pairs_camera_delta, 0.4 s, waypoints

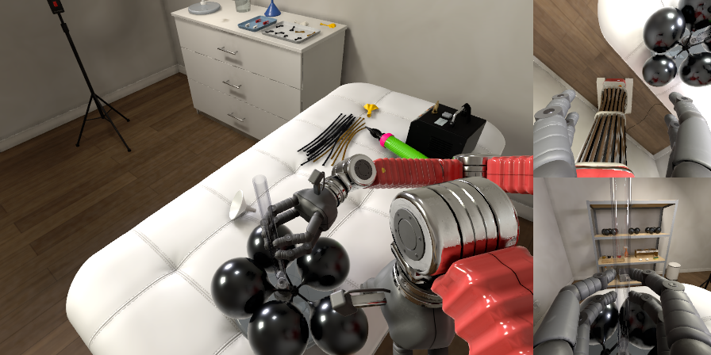R 14 122 648, -72 55 -41, -68 -46 57, 13, tips 18 -14 145, 18 15 145, -18 15 145, -18 -14 145. L 164 215 447, 6 74 67, -5 -66 75, 126, tips 18 74 147, 18 -74 147, -18 -74 147, -18 74 147. Camera 759, -5 -74 -67

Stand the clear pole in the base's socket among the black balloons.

R: position x=+13 y=-5 z=+11 rotation rx=-3.5 ry=-2.6 rz=+3.2 grip=-13 thumb thumb_x=+0 thumb_y=+37 thumb_z=-25 index index_x=+0 index_y=-50 index_z=-40 middle middle_x=+0 middle_y=-49 middle_z=-39 ring ring_x=+0 ring_y=+50 ring_z=-41 | L: position x=+0 y=+0 z=+0 rotation rx=+0.0 ry=-0.1 rz=+0.1
